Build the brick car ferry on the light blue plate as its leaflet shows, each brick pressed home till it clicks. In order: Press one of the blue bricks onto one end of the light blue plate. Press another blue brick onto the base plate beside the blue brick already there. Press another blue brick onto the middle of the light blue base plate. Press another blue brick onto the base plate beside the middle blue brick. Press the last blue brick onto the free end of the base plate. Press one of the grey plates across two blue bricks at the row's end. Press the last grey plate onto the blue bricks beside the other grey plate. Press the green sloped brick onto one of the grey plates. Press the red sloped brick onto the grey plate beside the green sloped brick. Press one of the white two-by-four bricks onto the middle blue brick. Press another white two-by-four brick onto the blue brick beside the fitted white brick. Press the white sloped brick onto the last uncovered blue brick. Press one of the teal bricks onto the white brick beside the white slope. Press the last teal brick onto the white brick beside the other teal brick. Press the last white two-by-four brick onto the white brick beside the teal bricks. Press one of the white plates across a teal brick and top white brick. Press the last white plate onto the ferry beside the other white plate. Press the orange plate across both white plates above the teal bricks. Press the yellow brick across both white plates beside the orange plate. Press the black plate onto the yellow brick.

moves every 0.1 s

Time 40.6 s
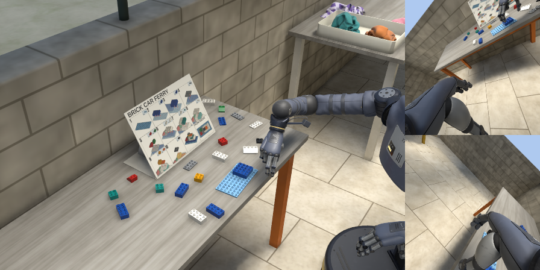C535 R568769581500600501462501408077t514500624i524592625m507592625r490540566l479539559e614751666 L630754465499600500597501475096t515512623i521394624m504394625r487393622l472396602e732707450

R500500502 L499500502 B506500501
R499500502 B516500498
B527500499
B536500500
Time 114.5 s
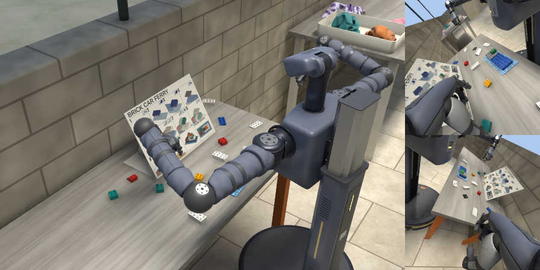C535 R621754717500600500417500445021t517522606i517572608m507544574r490540566l479539560e698727686 L470754572500600500441500419071t515511623i516395624m506455584r490460566l479461560e497728494

Lm500502493
Lm500500494
hold
hold
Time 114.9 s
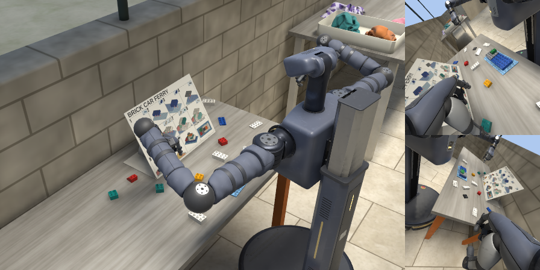C535 R621754717500600500417500445021t517522606i517572608m507544574r490540566l479539560e698727686 L470754572500600500441500419072t515512623i516395624m506456575r490460566l479461560e497728494

hold
L488505501t500494501i499506501
L475512502500501500500t500485502i499516501
L459520504500502500500t500485499i500517497
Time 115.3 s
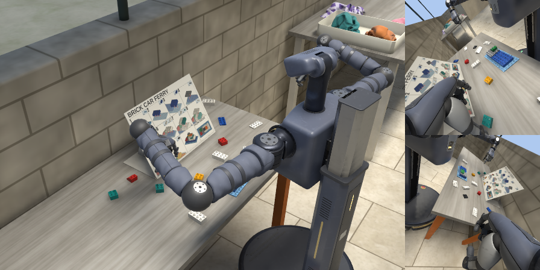C535 R621754717500600500417500445021t517522606i517572608m507544574r490540566l479539560e698727686 L464756572500600500441500419062t515506624i515402625m506456574r490460566l479461560e495728497

L447525505500503500500t500487495i500514492
L442528505500503500500t500490489i501513483
L442528506501503500500t501489484i501511486
L447526508500503501500t501490487i501509491
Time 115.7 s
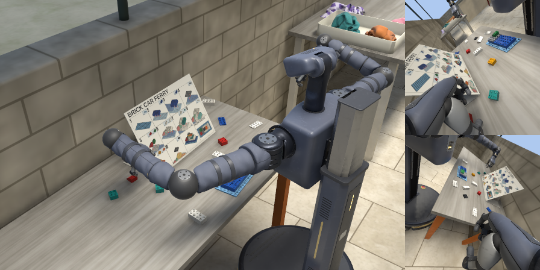C535 R621754717500600500417500445021t517522606i517572608m507544574r490540566l479539560e698727686 L440768575502600501437502422035t516489615i516422610m506456574r490460566l479461560e483729512

L451524510500503501500t501492492i501502498
L461522515500503501500t500496497i500503500
L474518522500503501500t500496499
L492514528t500496499i501504499r500500499l500500499e491500530
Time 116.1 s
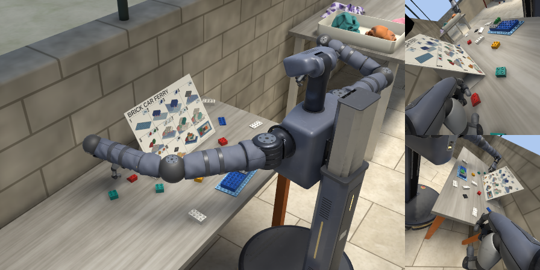C535 R621754717500600500417500445021t517522606i517572608m507544574r490540566l479539560e698727686 L423778582502600501434502425025t516481607i516427608m506456574r490460566l479461560e474732535

L510511531500502501500t500498500i500501500r499500500l500501500e500502506
L516511524t500497499i500504498m500501499r500500499l500500499e501506495
L510513513t500501500i499499500m500501500r500500501l500500501e501506496
L503511505t500501500r501500500e500503499
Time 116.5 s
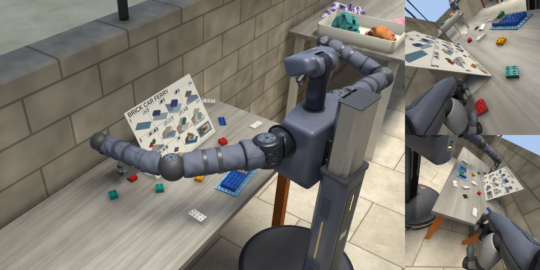C535 R621754717500600500417500445021t517522606i517572608m507544574r490540566l479539560e698727686 L427783591501600501432502426020t516478606i517430607m506456574r490460566l479461559e474734536

L501505502m500500501
hold
Li500499500r499500500
hold
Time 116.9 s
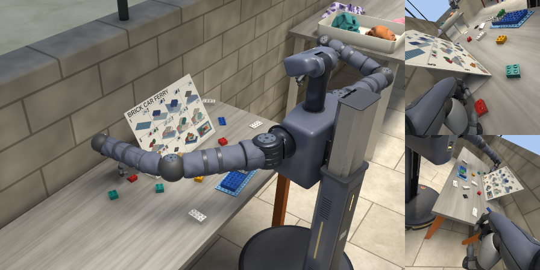C535 R621754717500600500417500445021t517522606i517572608m507544574r490540566l479539560e698727686 L428785592501600501433502426022t516479606i517428607m506457574r491460566l479461560e474734536

L500506500
L500514501
L499517501
L499515500
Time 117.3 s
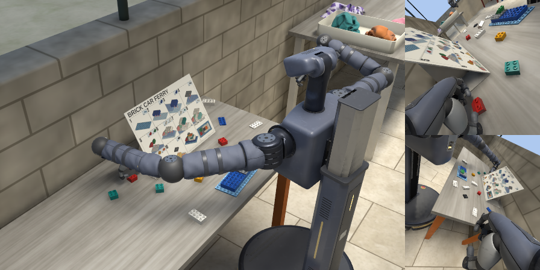C535 R621754717500600500417500445021t517522606i517572608m507544574r490540566l479539560e698727686 L428790592501600501432502426022t516479606i517427607m506457574r490460566l479461560e474736537

L500510500
hold
hold
hold
Lt501495500i501505500
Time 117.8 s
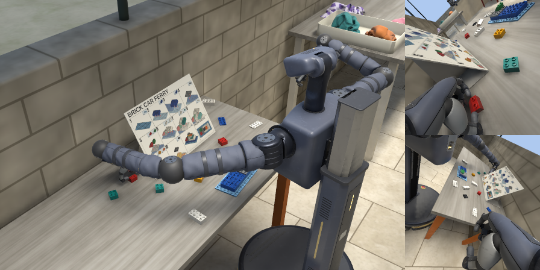C535 R621754717500600500417500445021t517522606i517572608m507544574r490540566l479539560e698727686 L428792592501600501432502426022t516479606i517427607m506457574r490460566l479461560e474737537

hold
hold
Li500505500
L500499500
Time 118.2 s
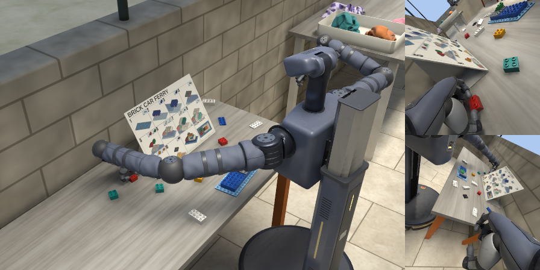C535 R621754717500600500417500445021t517522606i517572608m507544574r490540566l479539560e698727686 L428792592501600501433502426016t517475606i517432607m506457574r490460566l479461560e474737537

L500496499t500500499i500503499m500500499l500500499
L501488497500501500500t500498499m500500498r500500498l500500498
L502479493500503500500t500495498i501504498m500500497r500500497l501500497
L505470477500507500500i501505499m500500497
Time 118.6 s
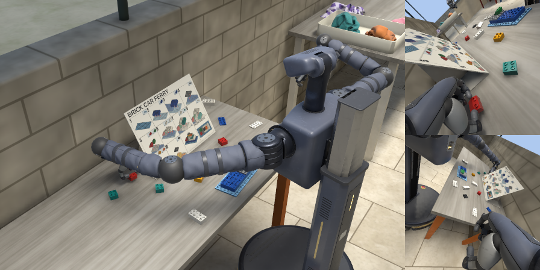C535 R621754717500600500417500445021t517522606i517572608m507544574r490540566l479539560e698727686 L428787591501600501431502428015t517475606i517433607m506457573r490460565l478461558e474735536

L510465461500510500500t500495498i501507498m500500497r500499498l501499498
L519467456500513500500t501496500i501505499r500499498l500499498
L530473461500515499500t501495500i501505499m500500498r500499498
L533483479499514499500t500498502i500503502m500500504r500500504l500501503
